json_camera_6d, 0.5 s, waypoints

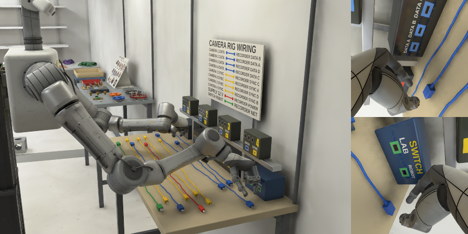R 265 265 1284, 24 90 -37, 93 -10 36, 12, tips 15 30 134, 17 71 136, 7 47 80, -11 43 72. L 13 95 1909, -23 58 78, -94 9 -34, 12, tips 15 -30 134, 16 -70 135, 7 -47 80, -11 -44 71. Base. Camera 652, 0 -96 -27
{"right": {"position": [0.265, 0.265, 1.284], "rotation": [-0.282, 0.431, 0.857, 0.928, -0.103, 0.357], "gripper": 0.012, "thumb": [0.015, 0.030, 0.134], "index": [0.017, 0.071, 0.136], "middle": [0.007, 0.047, 0.080], "ring": [-0.011, 0.043, 0.072]}, "left": {"position": [0.013, 0.095, 1.909], "rotation": [0.269, 0.809, -0.522, -0.936, 0.092, -0.341], "gripper": 0.012, "thumb": [0.015, -0.030, 0.134], "index": [0.016, -0.070, 0.135], "middle": [0.007, -0.047, 0.080], "ring": [-0.011, -0.044, 0.071]}, "base": [0.000, 0.000, 0.000]}

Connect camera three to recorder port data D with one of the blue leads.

{"right": {"position": [0.264, 0.303, 1.296], "rotation": [-0.276, 0.429, 0.860, 0.932, -0.100, 0.349], "gripper": 0.013, "thumb": [0.015, 0.030, 0.134], "index": [0.017, 0.071, 0.136], "middle": [0.007, 0.046, 0.080], "ring": [-0.010, 0.043, 0.072]}, "left": {"position": [0.011, 0.132, 1.918], "rotation": [0.275, 0.809, -0.519, -0.933, 0.093, -0.349], "gripper": 0.012, "thumb": [0.015, -0.030, 0.134], "index": [0.016, -0.071, 0.135], "middle": [0.007, -0.047, 0.080], "ring": [-0.011, -0.044, 0.071]}, "base": [0.000, 0.000, 0.000]}
